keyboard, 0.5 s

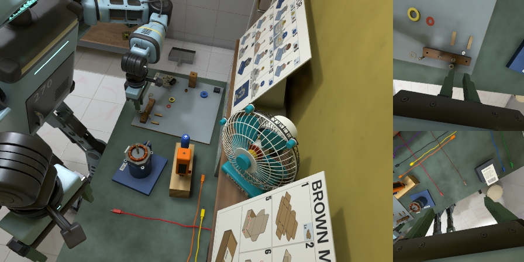R -191 519 154, 0 100 0, -45 0 -89, 110. L -156 854 740, 0 100 0, -23 0 -97, 21. Base. Camera 943, 7 81 59, 100 -9 0

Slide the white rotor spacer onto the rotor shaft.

L> a3 f43 w19 q1 z3
